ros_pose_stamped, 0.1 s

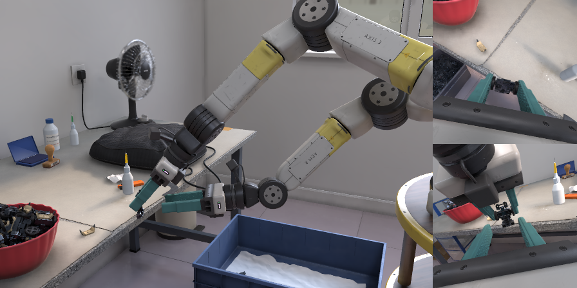R 549 604 49, 36 93 -12, 92 -37 -10, 55. L 578 673 56, 27 58 -77, 90 -43 0, 50. Camera -427 851 507, 89 -34 -29, -36 -93 0
right_pose: {position: {x: 0.5487, y: 0.6044, z: 0.0491}, orientation: {x: -0.638, y: -0.389, z: -0.529, w: 0.403}}
right_gripper: {position: 0.0552}
left_pose: {position: {x: 0.5781, y: 0.6732, z: 0.0564}, orientation: {x: -0.795, y: -0.502, z: -0.287, w: 0.182}}
left_gripper: {position: 0.0495}

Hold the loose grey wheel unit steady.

right_pose: {position: {x: 0.5485, y: 0.6027, z: 0.0504}, orientation: {x: -0.660, y: -0.341, z: -0.499, w: 0.447}}
right_gripper: {position: 0.0360}
left_pose: {position: {x: 0.5808, y: 0.6858, z: 0.0520}, orientation: {x: -0.821, y: -0.455, z: -0.300, w: 0.168}}
left_gripper: {position: 0.0460}
